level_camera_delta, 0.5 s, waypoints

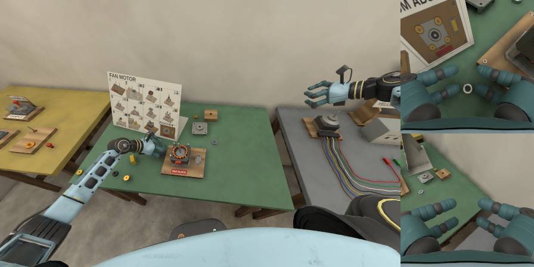R 447 357 479, -58 57 58, 71 0 70, 30, tips 19 -23 109, 19 23 109, -19 23 109, -19 -23 109. L -198 607 383, 56 69 45, 62 0 -78, 26, tips 19 21 109, 19 -21 109, -19 -21 109, -19 21 109. Base. Camera 1442, 0 79 61, 100 0 0

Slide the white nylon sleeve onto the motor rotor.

R500500500500500500501t500500500i500500500m500501500r500499500 L500509499500500500501t500500500i500500500m500500500r500500500 B500500500
